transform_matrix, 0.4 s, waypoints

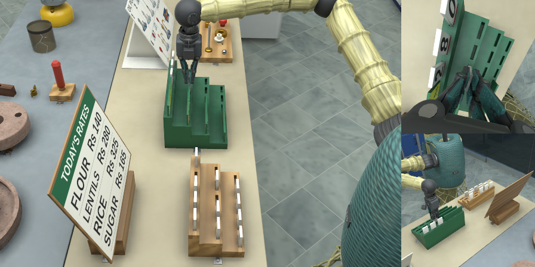R 730 -417 165, -1 0 -100, -98 -20 1, 6. Camera 459 763 1027, 14 -72 -68, -98 -21 2
matrix: 0.202 -0.979 -0.007 0.730 -0.979 -0.202 -0.002 -0.417 0.000 0.007 -1.000 0.165; gripper: 0.006

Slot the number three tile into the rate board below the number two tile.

matrix: 0.202 -0.979 -0.007 0.730 -0.979 -0.202 -0.002 -0.416 0.000 0.008 -1.000 0.162; gripper: 0.000
